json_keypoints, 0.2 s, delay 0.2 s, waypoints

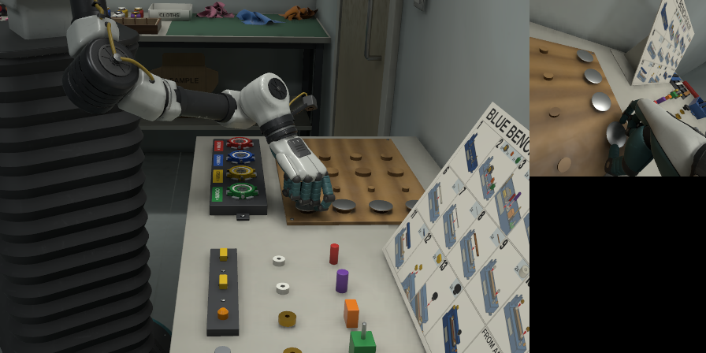R 275 -551 5, 0 0 -100, 16 -99 0, 24, tips 16 19 107, 16 73 107, 6 44 71, -10 40 63, -21 39 57. Base. Camera -411 -1452 551, 50 77 -39, 84 -54 2
{"arm": {"points": [274.7, -551.1, 125.3, 271.3, -529.2, 5.3, 278.3, -572.7, 5.3], "thumb": [16.3, 19.4, 106.7], "index": [16.5, 73.5, 107.4], "middle": [6.1, 43.5, 71.2], "ring": [-9.9, 40.0, 63.2], "little": [-21.1, 38.9, 57.0]}, "base": [0.0, 0.0, 0.000]}

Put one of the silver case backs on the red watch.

{"arm": {"points": [275.3, -548.1, 136.5, 272.1, -527.4, 16.5, 278.7, -568.5, 16.5], "thumb": [16.4, 20.8, 106.5], "index": [16.0, 72.0, 107.3], "middle": [6.1, 43.5, 69.1], "ring": [-9.9, 40.6, 61.6], "little": [-20.8, 38.9, 56.7]}, "base": [-0.1, 0.2, 0.001]}
